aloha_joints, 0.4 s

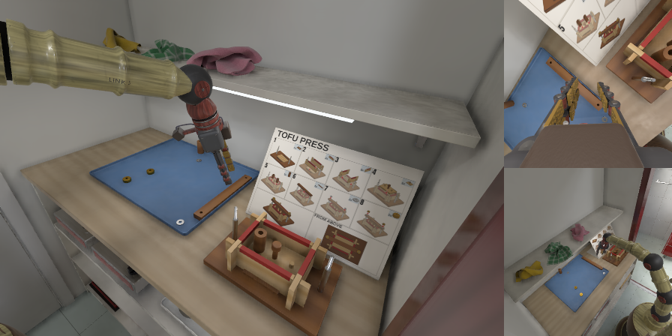R joints 6 10 23 71 1 56 33, 732 -68 168, 34 -2 -94, -59 -78 -20, 41. Torso joints 16. Base. Camera 338 -512 554, 64 56 -52, 69 -72 6
[0.104, 0.173, 0.404, 1.236, 0.022, 0.979, 0.568, 0.31, 0.016, 0.000, 0.000, 0.000]

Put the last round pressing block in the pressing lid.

[-0.039, 0.197, 0.446, 1.230, 0.086, 0.766, 0.343, 0.31, 0.016, 0.000, 0.000, 0.000]
